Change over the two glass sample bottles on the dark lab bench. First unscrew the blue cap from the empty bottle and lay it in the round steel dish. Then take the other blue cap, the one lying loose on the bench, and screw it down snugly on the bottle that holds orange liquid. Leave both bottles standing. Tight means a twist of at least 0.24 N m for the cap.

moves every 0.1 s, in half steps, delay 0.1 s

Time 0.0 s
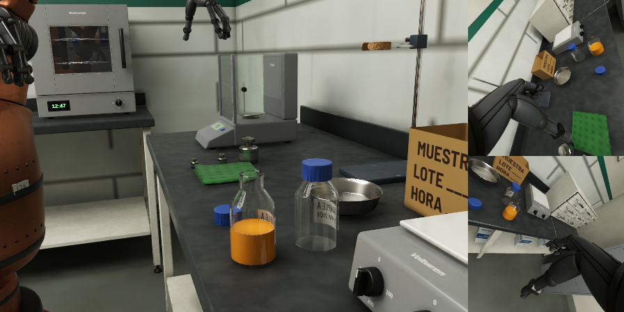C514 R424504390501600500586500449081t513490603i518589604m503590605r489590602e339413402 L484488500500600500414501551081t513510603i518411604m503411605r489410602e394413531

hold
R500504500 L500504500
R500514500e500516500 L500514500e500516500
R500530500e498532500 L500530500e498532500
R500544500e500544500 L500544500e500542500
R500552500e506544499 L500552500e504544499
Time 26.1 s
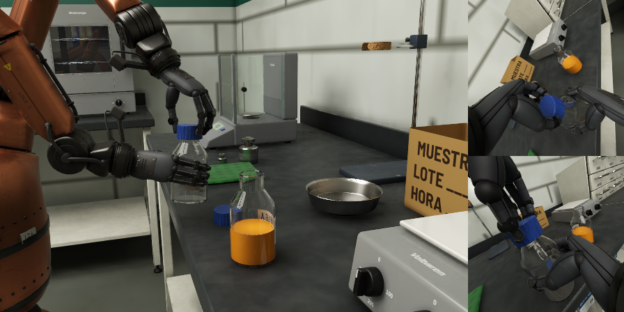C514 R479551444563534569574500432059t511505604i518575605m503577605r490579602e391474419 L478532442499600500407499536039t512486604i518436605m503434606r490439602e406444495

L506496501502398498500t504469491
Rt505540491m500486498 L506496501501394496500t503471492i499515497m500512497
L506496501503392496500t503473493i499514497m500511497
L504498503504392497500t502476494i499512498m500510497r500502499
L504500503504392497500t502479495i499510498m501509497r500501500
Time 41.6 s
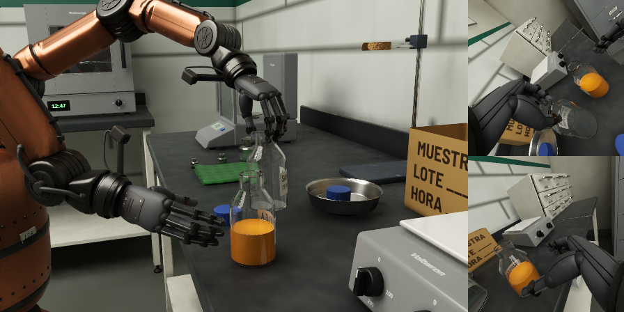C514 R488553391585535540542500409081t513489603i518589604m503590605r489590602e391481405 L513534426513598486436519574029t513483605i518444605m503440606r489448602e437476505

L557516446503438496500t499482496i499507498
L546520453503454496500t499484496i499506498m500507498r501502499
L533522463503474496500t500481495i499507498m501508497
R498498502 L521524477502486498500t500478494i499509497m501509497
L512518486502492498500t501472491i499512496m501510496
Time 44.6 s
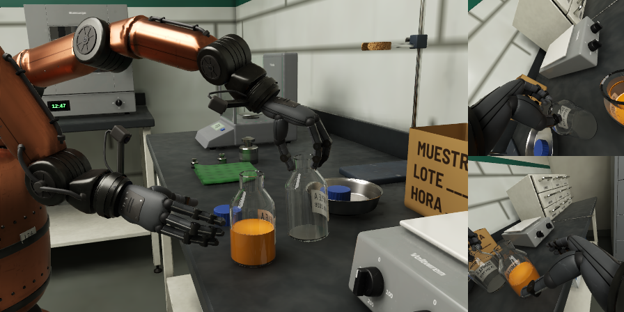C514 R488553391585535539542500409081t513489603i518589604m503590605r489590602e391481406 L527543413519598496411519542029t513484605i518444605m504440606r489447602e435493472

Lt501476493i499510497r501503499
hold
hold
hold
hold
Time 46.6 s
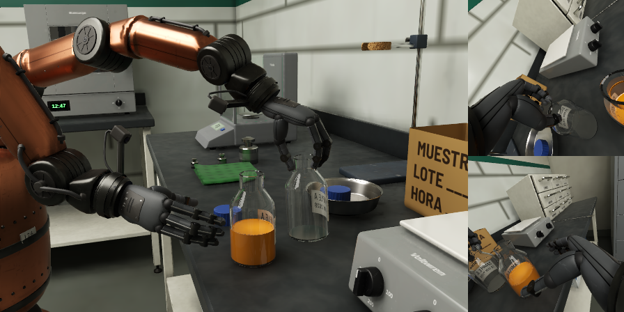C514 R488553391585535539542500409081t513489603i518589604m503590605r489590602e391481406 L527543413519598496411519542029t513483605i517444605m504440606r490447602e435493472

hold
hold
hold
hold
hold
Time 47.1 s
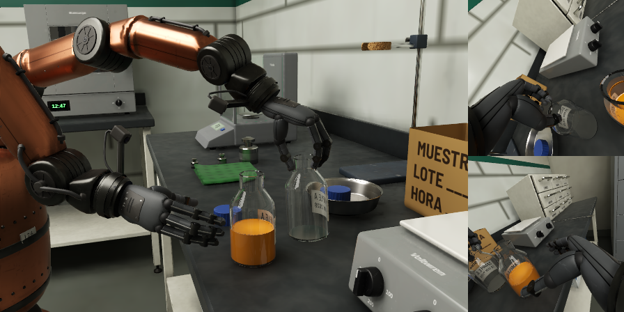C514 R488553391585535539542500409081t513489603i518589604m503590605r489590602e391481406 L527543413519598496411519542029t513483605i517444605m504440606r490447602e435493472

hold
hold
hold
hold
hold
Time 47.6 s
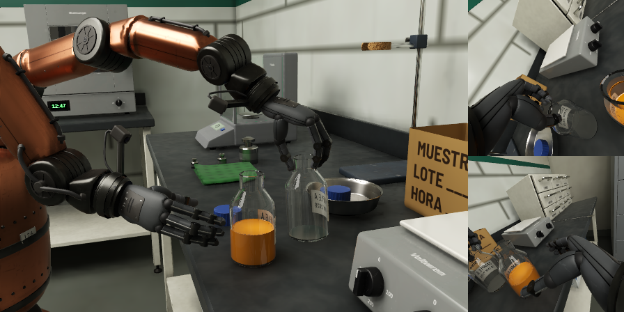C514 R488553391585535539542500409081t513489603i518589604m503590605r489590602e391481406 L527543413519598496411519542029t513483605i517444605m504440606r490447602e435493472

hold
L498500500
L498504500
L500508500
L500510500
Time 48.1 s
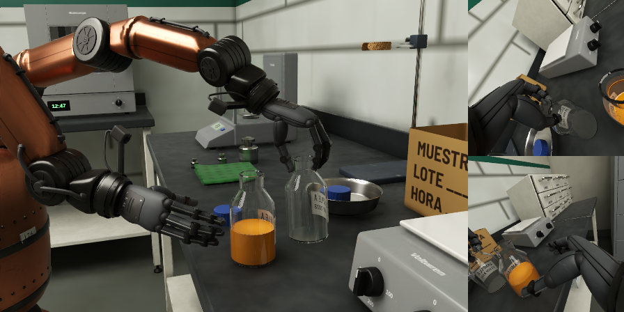C514 R488553391585535539542500409081t513489603i518589604m503590605r489590602e391481406 L527544413519598496411519542029t513483605i517444605m504440606r490447602e435493472

L498508500
L498496500
hold
L500498500
hold
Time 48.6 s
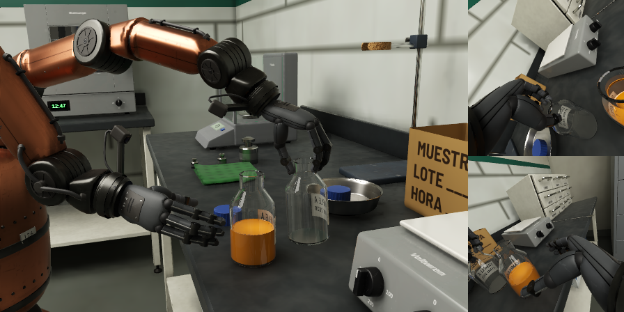C514 R488554391585535539542500409081t513489603i518589604m503590605r489590602e391481406 L527544413519598496411519542029t513483605i517444605m504440606r490447602e435494472

hold
Lt502476493m500511496r500502499
hold
hold
hold
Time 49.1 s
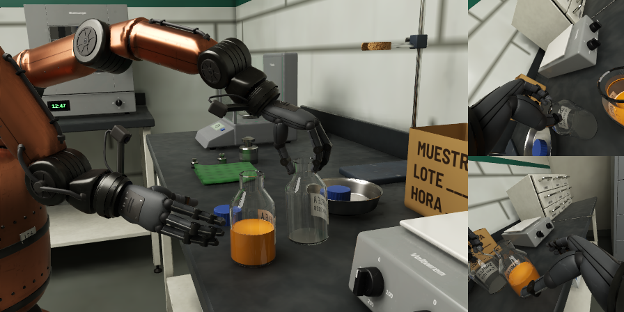C514 R488553391585535539542500409081t513489603i518589604m503590605r489590602e391481406 L527544413519598496411519542028t514483605i517444605m503441606r489447601e435494472

hold
hold
Lt500475493
hold
hold
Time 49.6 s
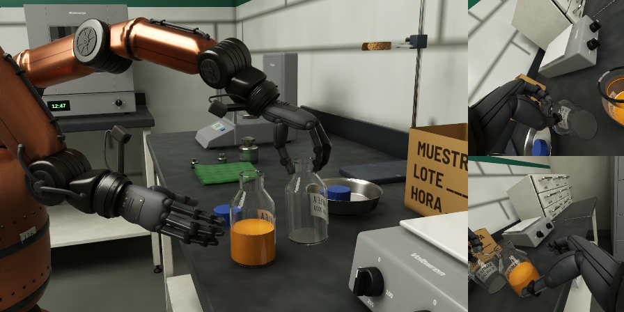C514 R488553391585535539542500409081t513489603i518589604m503590605r489590602e391481406 L527544413519598496411519542028t514483605i517444605m503441606r489447601e435494472

hold
hold
Lt499476493
hold
hold
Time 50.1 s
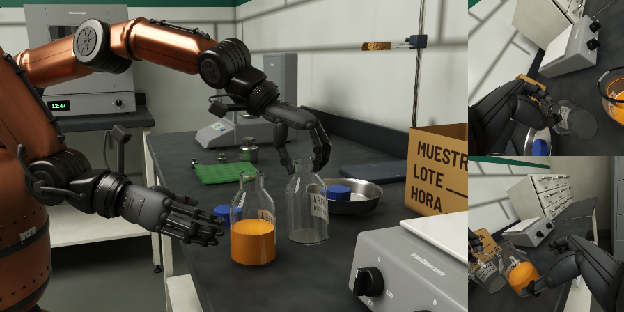C514 R488553391585535539542500409081t513489603i518589604m503590605r489590602e391481406 L527544413519598496411519542028t514483605i517444605m503441606r489447601e435494472

hold
hold
hold
hold
hold
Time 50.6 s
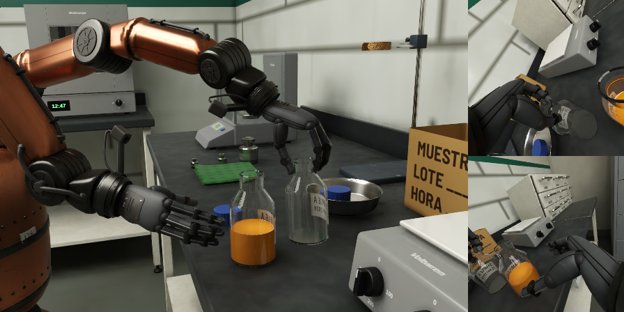C514 R488553391585535539542500409081t513489603i518589604m503590605r489590602e391481406 L527544413519598496411519542028t514483605i517444605m503441606r489447601e435494472

hold
hold
hold
hold
hold
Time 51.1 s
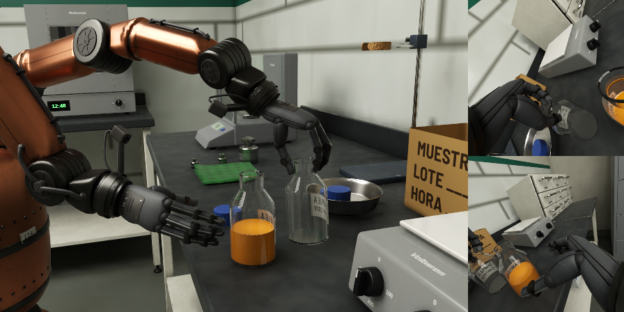C514 R488553391585535539542500409081t513489603i518589604m503590605r489590602e391481406 L527544413519598496411519542028t514483605i517444605m503441606r489447601e435494472

hold
Lt499477493r501501500
hold
hold
hold
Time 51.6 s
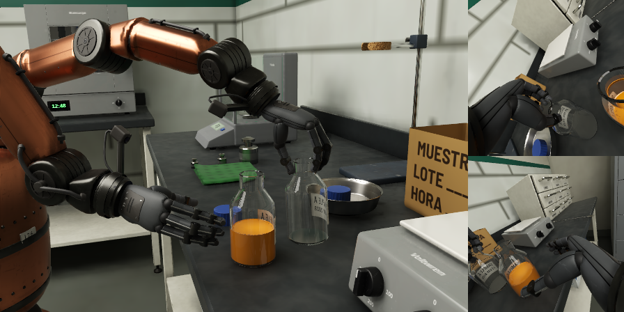C514 R488553391585535539542500409081t513489603i518589604m503590605r489590602e391481406 L527544413519598496411519542029t513483604i517444605m503441606r490447602e435494472

hold
Lt499476493r500502499
hold
hold
hold
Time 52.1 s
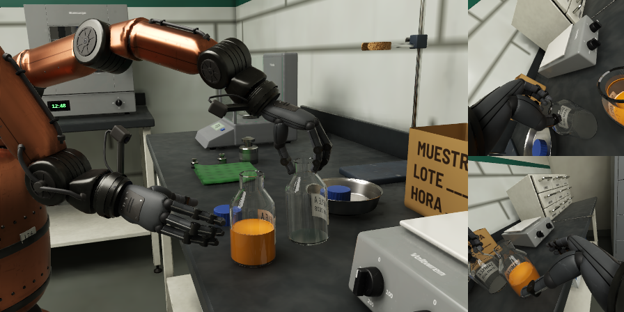C514 R488553391585535539542500409081t513489603i518589604m503590605r489590602e391481406 L527544413519598496411519542028t513483604i517444605m503440606r489447602e435494472

hold
hold
hold
hold
hold
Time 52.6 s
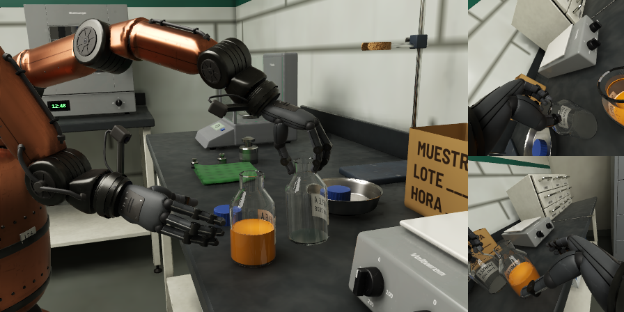C514 R488553391585535539542500409081t513489603i518589604m503590605r489590602e391481406 L527544413519598496411519542028t513483604i517444605m503440606r489446602e435494472

hold
hold
hold
hold
hold
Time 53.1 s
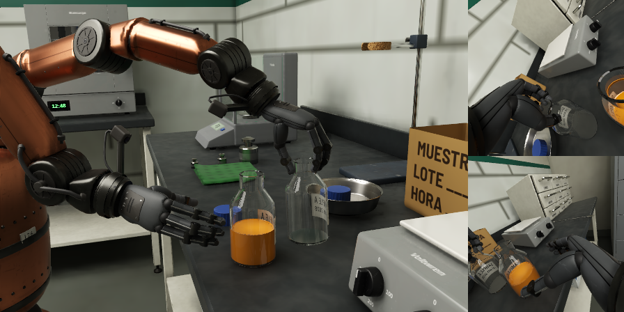C514 R488553391585535539542500409081t513489603i518589604m503590605r489590602e391481406 L527544413519598496411519542028t513483604i517444605m503440606r489446602e435494472

hold
hold
hold
hold
hold
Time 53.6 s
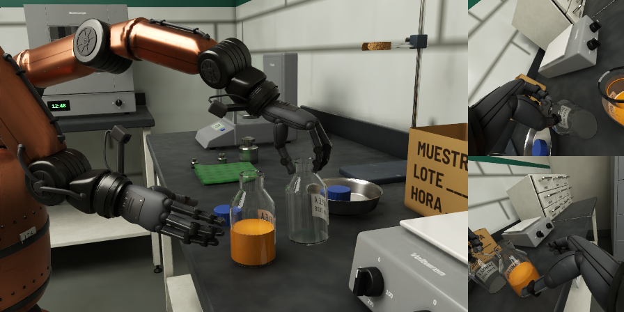C514 R488553391585535539542500409081t513489603i518589604m503590605r489590602e391481406 L527544413519598496411519542028t513483604i517444605m503440606r489446602e435494472

hold
hold
hold
hold
Lt501476493m501512496
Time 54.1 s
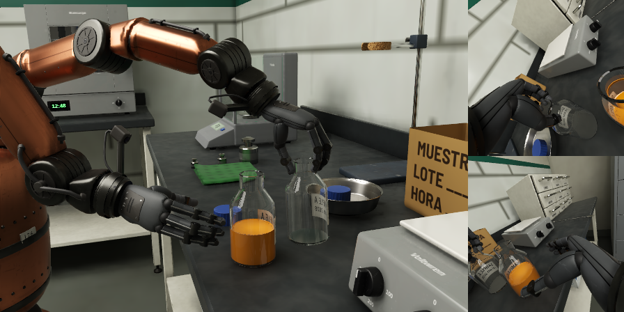C514 R488553391585535539542500409081t513489603i518589604m503590605r489590602e391481406 L527544413519598496411519542028t513483604i517444605m503440606r489446602e435494472

hold
hold
hold
hold
hold
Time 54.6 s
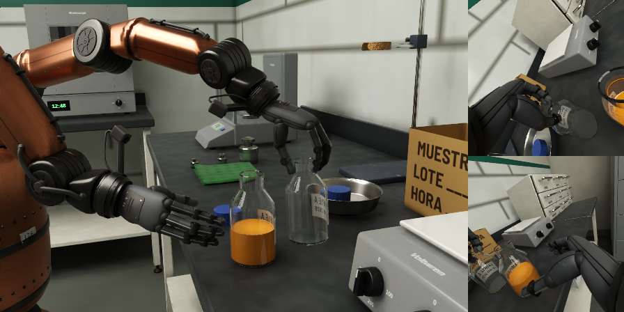C514 R488553391585535539542500409081t513489603i518589604m503590605r489590602e391481406 L527544413519598496411519542028t513483604i517444605m504440606r489447602e435494472

hold
hold
hold
Lt500481495i500508498m500509497r500501500
Lt500494499i500503499m500503499
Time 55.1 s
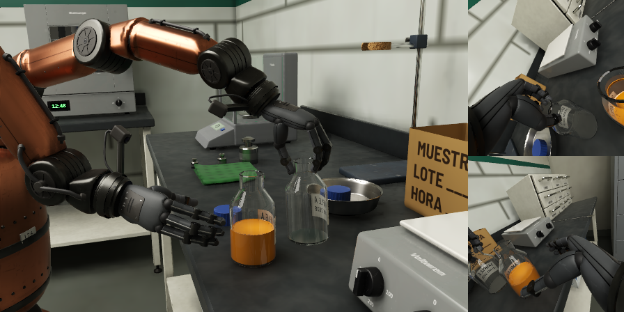C514 R488553391585535539542500409081t513489603i518589604m503590605r489590602e391481406 L527544413519598496411519542028t513483604i517444605m504440606r489447602e435494472

Lt500501500i500499500m500499500r500499500
Lt500503500i500497500m500497500r500497500
Lt500504500i500495500m500495500r500494500
Lt500515499i499481499m500486499r500483500
Lt500515500i500479500m500483500r501477500
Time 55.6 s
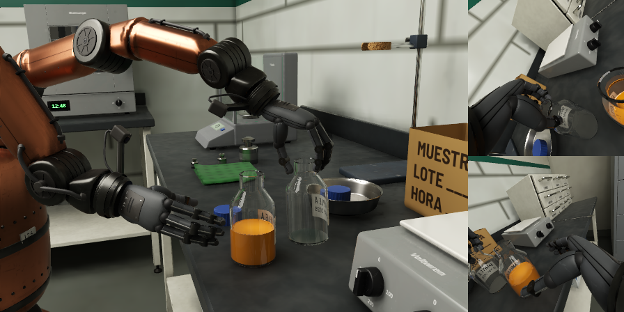C514 R488553391585535539542500409081t513489603i518589604m503590605r489590602e391481406 L527544413519598496411519542037t513487605i518439605m504436606r489442602e435494472

Lt500511500i500485500r501482500
Lt500504500m500494500
Lm500499499r500497500
hold
hold
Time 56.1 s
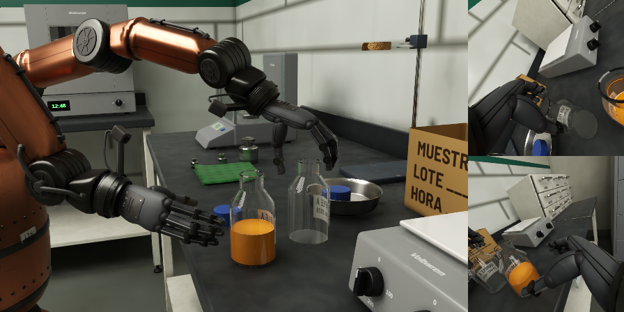C514 R488553391585535539542500409081t513489603i518589604m503590605r489590602e391481406 L527544413519598496411519542067t513500605i518421605m504421605r490421602e435494472

hold
hold
hold
hold
hold
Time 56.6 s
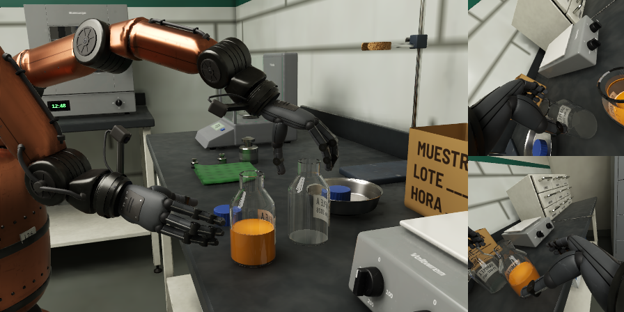C514 R488553391585535539542500409081t513489603i518589604m503590605r489590602e391481406 L527544413519598496411519542067t513500604i518421605m504421605r490421602e435494472

hold
L500494502
L498480502
L496462503
L487446508498498502500
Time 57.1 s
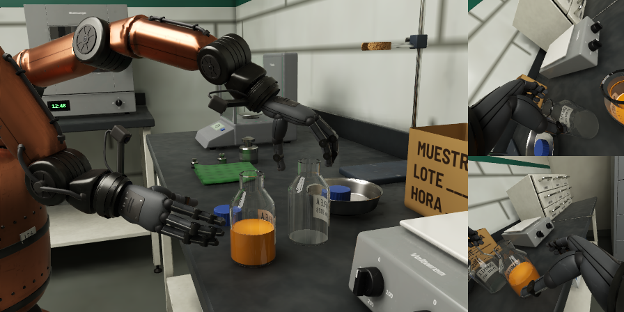C514 R488553391585535539542500409081t513489603i518589604m503590605r489590602e391481406 L527541413519598496411519542067t513500604i518421605m504421605r490421602e435493472

L476442517501496504500
L458460532501492508500
L438486547502488512500
L425506557502486514500
L419516559502484516500
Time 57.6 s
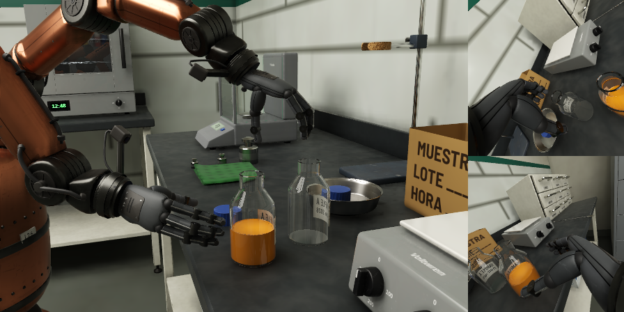C514 R488553391585535539542500409081t513489603i518589604m503590605r489590602e391481406 L516532421513599497407513535067t513500604i518421605m504421605r490421602e429474477

L423536555502484516500
L428554548504488512500
L440570536503490510500
L451578529501492508500
L468570518501494506500
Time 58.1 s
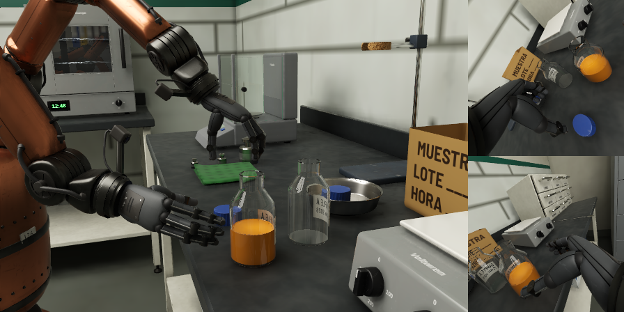C514 R488553391585535539542500409081t513489603i518589604m503590605r489590602e391481406 L497545434502600499403503524067t513500604i518421605m504421605r490421602e418459479

L483548510
L492526503502500502500
hold
hold
L500500500
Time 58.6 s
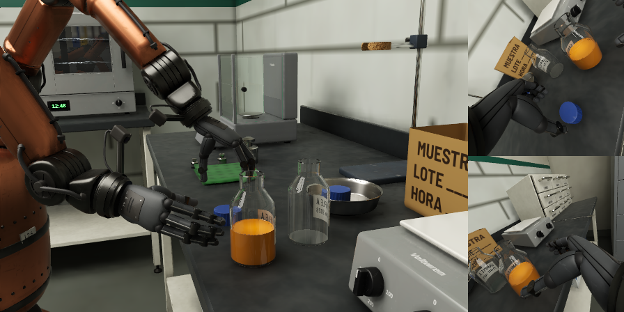C514 R488553391585535539542500409081t513489603i518589604m503590605r489590602e391481406 L494555436500600500403500523067t513500604i518421605m504421605r490421602e417462474

hold
hold
hold
hold
hold
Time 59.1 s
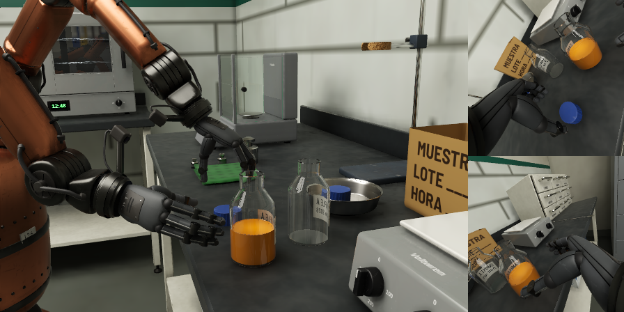C514 R488553391585535539542500409081t513489603i518589604m503590605r489590602e391481406 L494555436500600500403500523067t513500604i518421605m504421605r490421602e418462474

hold
hold
hold
hold
hold
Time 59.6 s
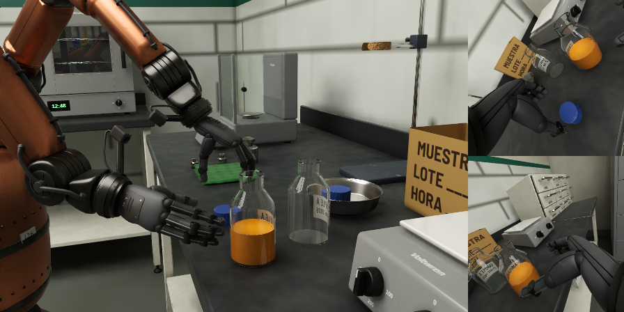C514 R488553391585535539542500409081t513489603i518589604m503590605r489590602e391481406 L494555436500600500403500523067t513500604i518421605m504421605r490421602e418462474

hold
hold
hold
hold
hold
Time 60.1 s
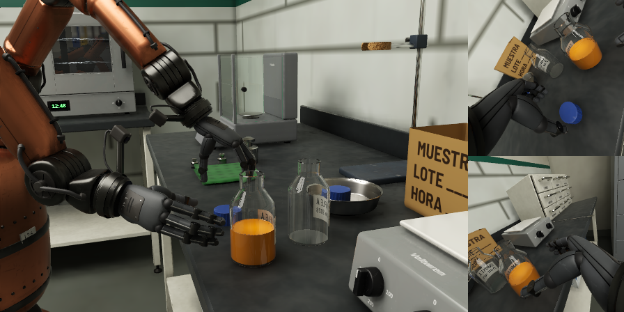C514 R488553391585535539542500409081t513489603i518589604m503590605r489590602e391481406 L494555436500600500403500523067t513500604i518421605m504421605r490421602e418462474

hold
hold
hold
hold
hold
